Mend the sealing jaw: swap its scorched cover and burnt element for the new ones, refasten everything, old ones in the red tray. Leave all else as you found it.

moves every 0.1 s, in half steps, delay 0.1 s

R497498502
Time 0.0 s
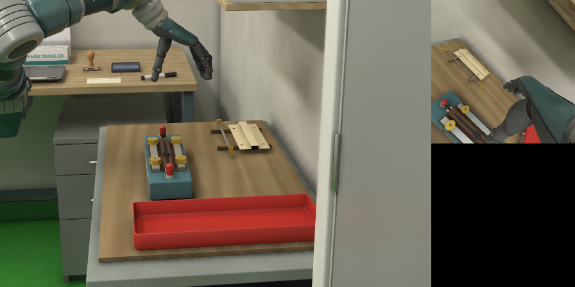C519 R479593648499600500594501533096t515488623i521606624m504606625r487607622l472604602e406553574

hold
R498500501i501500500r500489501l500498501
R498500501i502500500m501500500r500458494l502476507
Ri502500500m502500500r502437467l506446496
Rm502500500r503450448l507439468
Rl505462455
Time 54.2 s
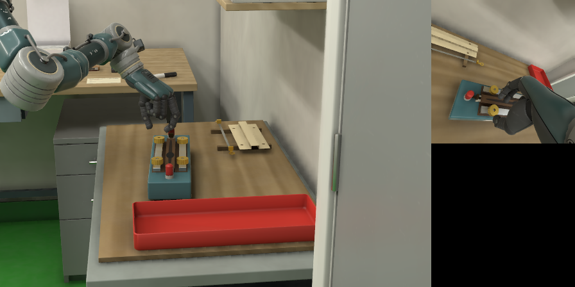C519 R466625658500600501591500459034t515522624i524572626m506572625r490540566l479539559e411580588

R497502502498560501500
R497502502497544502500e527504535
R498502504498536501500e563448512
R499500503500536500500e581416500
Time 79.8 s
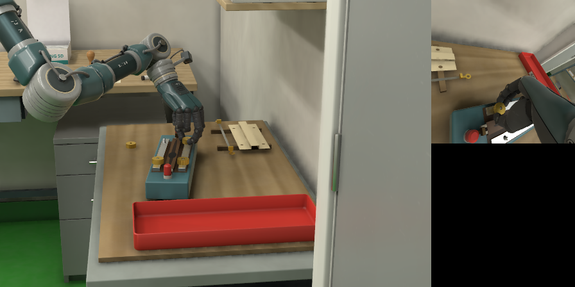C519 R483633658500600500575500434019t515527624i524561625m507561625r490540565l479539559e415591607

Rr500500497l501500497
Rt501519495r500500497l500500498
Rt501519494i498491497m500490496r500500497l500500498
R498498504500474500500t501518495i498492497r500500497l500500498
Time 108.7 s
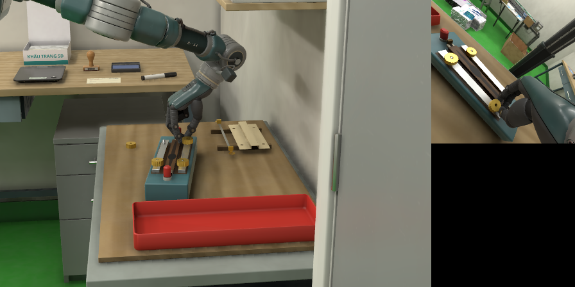C519 R481632659500600502403500474000t511543621i524560627m506553624r490542556l478542551e447554622

hold
R502502496497500499500
Rm499495497
R502500499
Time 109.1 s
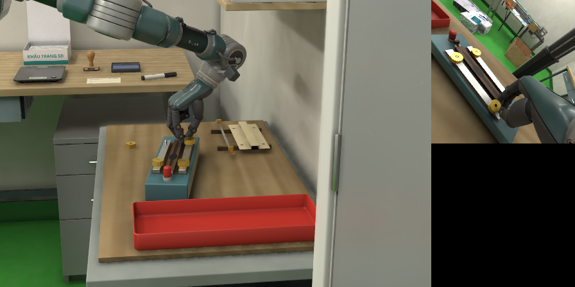C519 R482633658499600501404500471000t511542622i524558627m506552624r490542556l478542551e447553623

hold
hold
hold
Rt505512496i497485495m500494498
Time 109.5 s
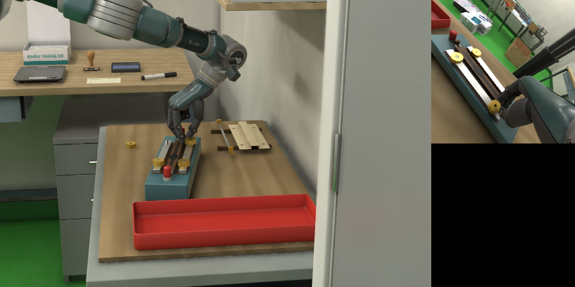C519 R482633658499600501404500471000t511543621i524558627m506552623r490542556l478542551e447553623

Rm500494497
Rm500493497
Rt503510496i498489495
hold
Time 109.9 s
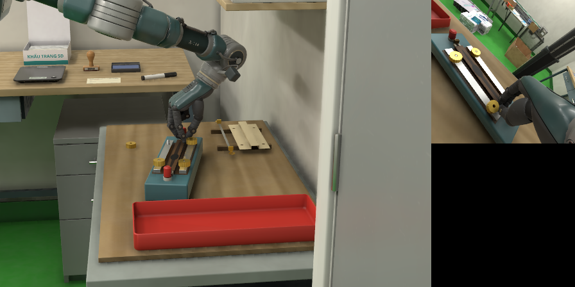C519 R482633658499600501404500471000t514546621i523553626m506553624r490542556l478542551e447554624

Ri499489496
Rt502508497i499492497m499494497
Rt501496500i500502499m500503499r500499502l501499503
Rt500482503i501514500m500515501r500498506l501497505
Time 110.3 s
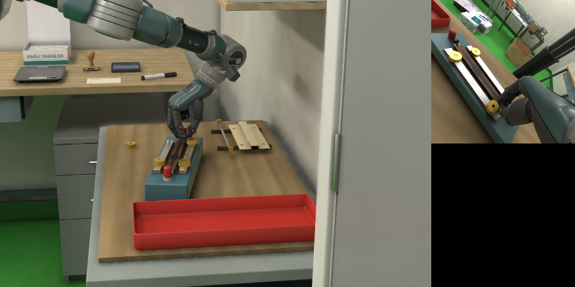C519 R482633658499600501404500471000t515546621i524552626m506553624r490542556l478542551e447553623

Rt500476503i502517500m500519501l501498507
Rt501477503i501518500
Rt501484501i499510500r500500502l500500504
Rt500496500i499504500r500500502l500500502
